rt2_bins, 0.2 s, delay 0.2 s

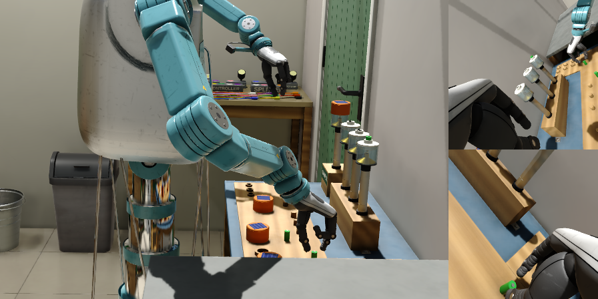R 386 -236 809, 0 0 -100, 98 22 0, 11, tips 15 28 124, 15 65 126, 6 44 74. L 343 293 1064, 17 -20 -97, -60 76 -26, 6, tips 15 -32 124, 16 -62 126, 6 -43 74. Base. Camera 134 -1652 1404, 3 97 -26, 100 -2 3

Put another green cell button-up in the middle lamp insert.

0 128 128 127 128 128 128 251 128 129 128 129 125 128 128 128 128 128 128 128 128 128 128 240 128 128 128 128 128 128 128 128 128 128 128 128
